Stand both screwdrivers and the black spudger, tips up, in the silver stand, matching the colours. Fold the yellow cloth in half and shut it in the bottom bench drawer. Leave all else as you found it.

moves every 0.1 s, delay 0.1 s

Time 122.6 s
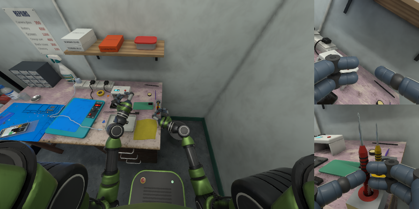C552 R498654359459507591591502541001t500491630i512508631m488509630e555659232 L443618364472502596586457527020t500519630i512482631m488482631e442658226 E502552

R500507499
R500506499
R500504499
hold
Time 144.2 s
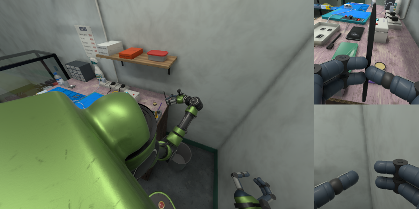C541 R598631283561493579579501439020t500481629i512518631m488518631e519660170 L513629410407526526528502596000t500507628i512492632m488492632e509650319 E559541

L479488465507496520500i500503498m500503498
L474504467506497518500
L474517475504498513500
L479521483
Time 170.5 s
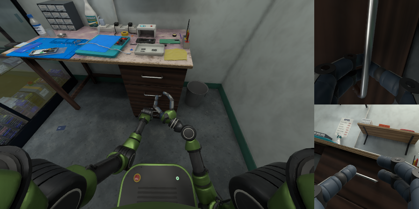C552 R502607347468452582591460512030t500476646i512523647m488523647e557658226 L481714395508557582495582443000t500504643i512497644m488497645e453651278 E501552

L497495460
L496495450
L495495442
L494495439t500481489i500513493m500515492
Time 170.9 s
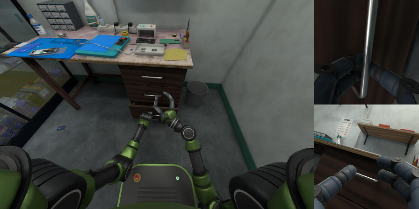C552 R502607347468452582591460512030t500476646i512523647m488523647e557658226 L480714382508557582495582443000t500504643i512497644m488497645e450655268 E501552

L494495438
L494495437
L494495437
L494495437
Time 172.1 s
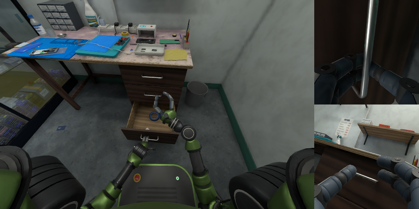C552 R502607347468452582591460512030t500476646i512523647m488523647e557658226 L475714324507557582495582443000t500504643i512497644m488498645e427655218 E501552

L498495478
hold
hold
hold
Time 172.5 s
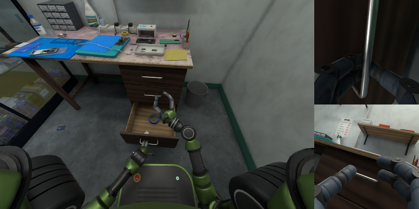C552 R502607348468452582591460512030t500476646i512523647m488523647e557658226 L474714317508557582495582443000t500504643i512497644m488498645e420652214 E501552

hold
L500499500
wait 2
L500498499t500482490i500513493m500515492
hold
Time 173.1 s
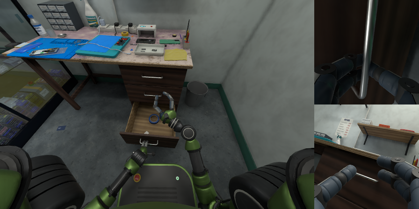C552 R502607348468452582591460512030t500476646i512523647m488523647e557658226 L474714318508557582495582444000t500503643i512497644m488498645e420652214 E501552

L500499500
hold
Lt500483490
Lt500482488m500514492
Rt500497500i500503500m500503500 Lt500487492i500509496m500509495
R502498501502500497500t500495500i500505500m500505500 Lt500499499i500499500m500499500
R505496504505500493500t500495500 Lt500510502i500491502m500490502
R509493507509500488500 Lt500519502i500482502m500482502
R511491509511500484500m500501500 Lt500525502i500476502m500480501
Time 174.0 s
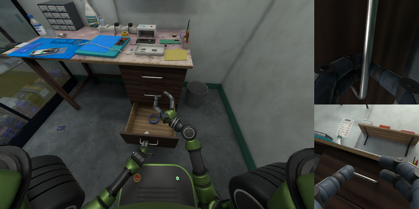C552 R503607348467452581590457511038t500472646i512527647m488527647e556658227 L474714318508556582495583444000t500505643i512495645m488496645e421652214 E501552

R513489511513499481500 Lt500520501m500480501
R514489511513499480500 L500499498t500511501
R514489511513499480500 L499490492m500493500
R513488511513499480500 L499479484
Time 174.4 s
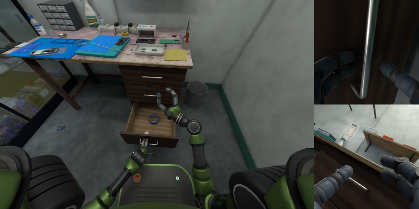C552 R506604351456448574579439505040t500471646i512528647m488528647e554659234 L474714318508557582495582444039t500529645i512473647m488474647e420652214 E501552

R513488511513499480500 L498469480
R513488511513499479500 L499464481t500499500m500501500
R513488511513499479500 L498460487500501501500i500501500
R513487511513499479500 L499456493501503502500
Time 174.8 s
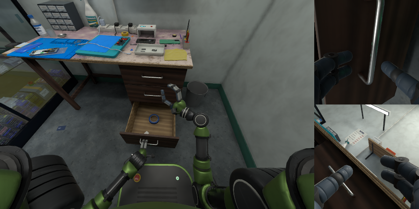C552 R510600355444449565564423495040t500471646i512528647m488528647e552659244 L474706312508557582495582444042t500530645i512471647m488471647e415650211 E501552

R512487511513499480500 L499449501502507504500
R512487511513498480500 L500442510503512507500
R512487510513498480500 L502440519505517510500
R512486510513498479500 L503442525506519512500
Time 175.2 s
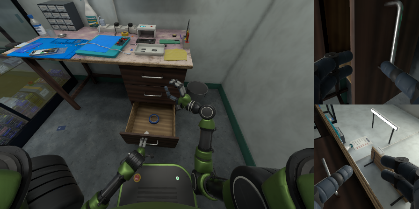C552 R514596358431455557544412483040t500471646i512528647m488528647e554658255 L474690312511556582488583445040t500529645i512472647m488472647e414649210 E501552

R512486510513498479500 L505448529507520513500
R512486510513498479500 L506452532507519514500
R512486510513498479500 L506457534507519514500
R512486510513498479500 L507459536507519515500
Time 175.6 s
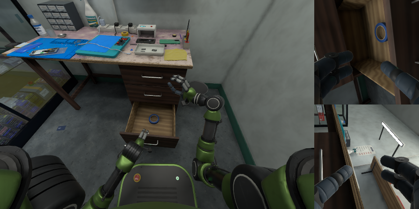C552 R517592361420464549524407471040t500471646i512528647m488528647e556656268 L475673321522553582466583456040t500529645i512472647m488472647e422653214 E501552

R511485510512498479500 L507461537508519515500
R511485510512498479500 L507461536508519515500
R511485510512498479500 L507461535508519515500
R511485510512498479500 L506459534507519515500
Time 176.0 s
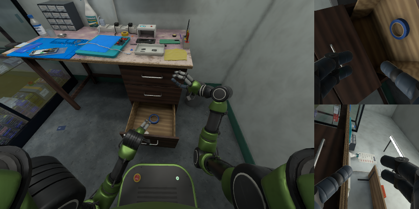C552 R521588365412477543503409458040t500471646i512528647m488528647e560651280 L478660332531551580444578472040t500529645i512472647m488472647e432657226 E501552

R511485510512498479500 L506459533507518515500
R511485510512498479500 L506458532507518515500
R511485510512498479500 L507457530508518516500
R511486510511498479500 L507457528507518515500
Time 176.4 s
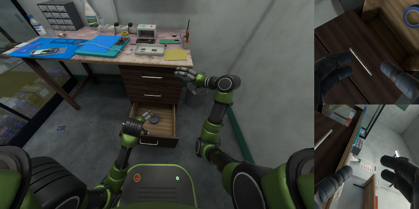C552 R524584368408493538483418445040t500471646i512528647m488528647e563645291 L480647343540551576428569492040t500529645i512472647m488472647e441659241 E501552

R508489507508499484500 L505468520506513512500
R504493503505499491500
hold
hold
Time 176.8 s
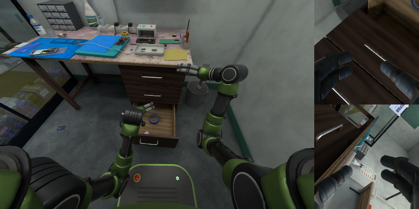C552 R527581371407507537470428437040t500471646i512528647m488528647e565640298 L482636351545552573419558508040t500529645i512472647m488472647e447658254 E501552

hold
hold
R503495503503499493500 L503485508502505505500
R506491507507499486500 L506471516504511510500
R509487511510498481500 L508459523506516515500
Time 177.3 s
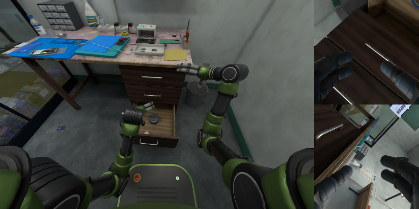C552 R527581371407508536469430436040t500471646i512528647m488528647e565639299 L482635351545552573418556510040t500529645i512472647m488472647e447658255 E501552

R510486512511497479500 L509455524507517516500
R510486512511497478500 L510454524507517517500
R509487512510497478500 L511453523507516517500
R509487513510497478500 L511454522507516518500
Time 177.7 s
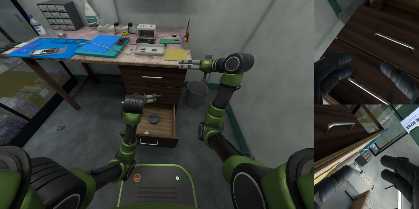C552 R531577375410525535457446428040t500471646i512528647m488528647e566632307 L485621359548555568413541529040t500529645i512472647m488472647e454654271 E501552

R508487513510497478500 L512454522507516518500
R508488514510497477500 L512454521506516518500
R508489514509497477500 L512454521506516518500
R508490515509497477500 L512455521506516519500
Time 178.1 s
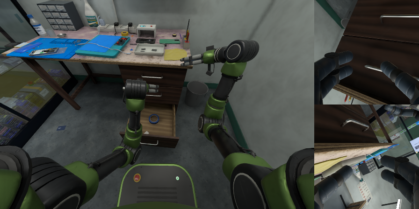C552 R534574379417542536449467421040t500471646i512528647m488528647e565624314 L489607366549561563414520547040t500529645i512472647m488472647e461646287 E501552

R507490516509497477500 L513456522506516519500
R506490516509497477500 L514458522506515519500
R506491516508497477500 L514459522506515519500
R505492517508497477500 L514461523505515519500
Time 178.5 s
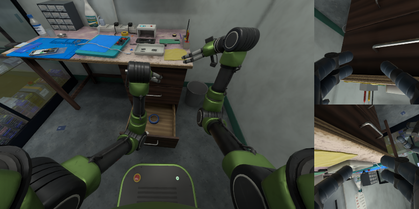C552 R537571385429559538446489416040t500471646i512528647m488528647e563617320 L493593373546568558422499563040t500529645i512472647m488472647e468635300 E501552

R504493517507497477500 L514463524505515520500
R503494518507497477500 L515466525505515520500
R502495518507497477500 L515470526505514520500
R501496518507497476500 L515473527505514520500
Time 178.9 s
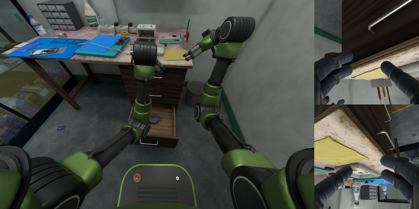C552 R539570391444572541449509414040t500471646i512528647m488528647e558612323 L498581381539574554436479574040t500529645i512472647m488472647e474623310 E501552

R500497518507497476500 L516476528504514520500
R499499519506498476500 L516480529504514520500
R498500519506498476500 L517484530504514520500
R497502519506498476500 L517489531504514520500
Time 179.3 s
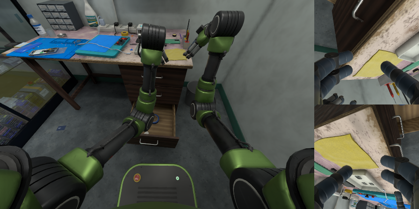C552 R539569397463581545458529414040t500471646i512528647m488528647e552609325 L503573391530581551456464582040t500529645i512472647m488472647e478613315 E501552

R496503519506497476500 L517494531504514519500
R496505518505497477500 L517499530504513519500
R496506516504497479500 L515503528504512518500
R497506513503498483500 L513504523503510515500
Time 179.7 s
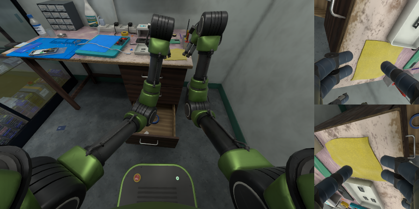C552 R539570404484585550470544415040t500471646i512528647m488528647e545608325 L508571401519584550479454586040t500529645i512472647m488472647e481605318 E501552

R498505509503499487500 L509505517503508511500
R498503505 L505503510
hold
hold
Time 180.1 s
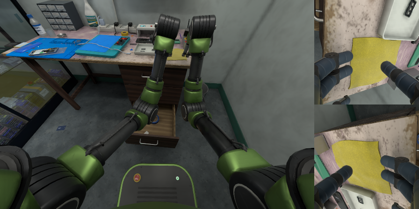C552 R539572407497585552479550416040t500471646i512528647m488528647e541610324 L511572408511585551494449586040t500529645i512472647m488472647e482603318 E501552

L500499500500500500500
hold
hold
hold
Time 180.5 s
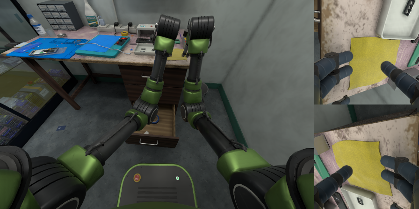C552 R539573408498585552480551416040t500471646i512528647m488528647e541610324 L512573408511585551495449586040t500529645i512472647m488472647e482603318 E501552

R500500510 L500500509
R501501521 L501501520
R501503532499500499500 L501503530499500500500
R501507536498500499500 L501507534498500500500
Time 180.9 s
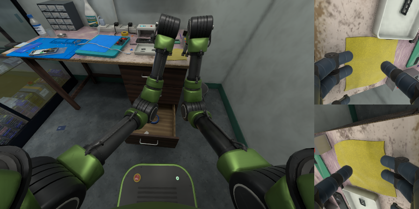C552 R539573412498585552480551416040t500471646i512528647m488528647e541609325 L512573412511585551495449586040t500529645i512472647m488472647e482601319 E501552

R501513534497500500500 L501513532497500500500
R501520529497500500500 L501519528497500500500
R500521519498500500500 L500520519
R499519510 L500519510499500500500
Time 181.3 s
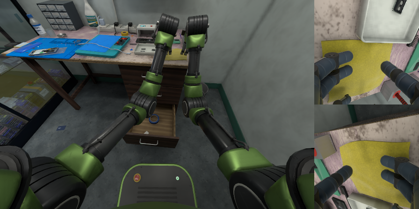C552 R539578423498587549480548414040t500471646i512528647m488528647e542605327 L513577422511587548495452588040t500529645i512472647m488472647e480596322 E501552

R499514503 L500515503
R500509499500500500500 L500511500
R500505495 L500506497
R500502490 L500502494
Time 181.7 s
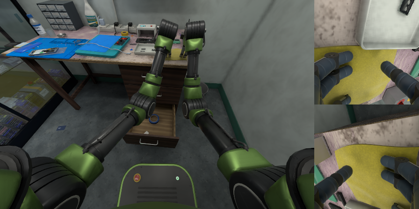C552 R539582424498587548480547414040t500471646i512528646m488528647e543607326 L513583424511587547495453588040t500529645i512473647m488472647e480597322 E501552

R500501484 L501501487i500499500
R501500478 L501500481
R501499475i500503501 L501500476i500497501
R501499473i500504501 L501500475
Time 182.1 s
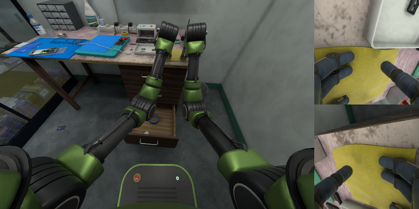C552 R540583419498587549480547414039t500471646i512526646m488528647e543609324 L513583420511587548495453588039t500529645i512474646m488472647e480600321 E501552

R501500473i500504501 L501500475i500496501
R501500474i500505501 L501500477i500496501
R501500479 L501500482i500495501
R501499485 L501499488i500495501
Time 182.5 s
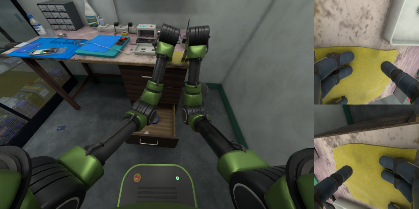C552 R540583411498587549480547414039t500471646i512526646m488528647e543614322 L514583413511587548495453588039t500529645i512474646m488472647e481605318 E501552

R500497492i500505502 L500496493i500494501
R500494496 L500493497
R499491498i500505501 L500490498
R499489499 L500489499
